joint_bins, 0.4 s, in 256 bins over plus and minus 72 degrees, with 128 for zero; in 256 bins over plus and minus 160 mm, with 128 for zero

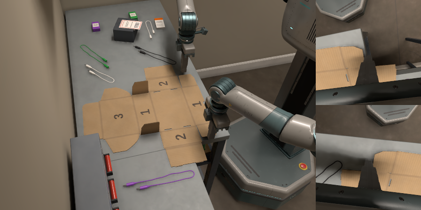R joints 70 65 -92 127 71 -78 82, 446 -331 36, 1 2 -100, 31 95 2, 0. L joints 75 23 -91 99 76 -84 59, 571 52 37, -1 -2 -100, 31 95 -3, 0. Torso joints 726. Base. Camera 1104 540 983, -34 -58 -74, -86 50 1

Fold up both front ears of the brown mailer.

126 128 128 127 127 130 127 0 127 129 128 127 128 130 127 0 128 128 128 128
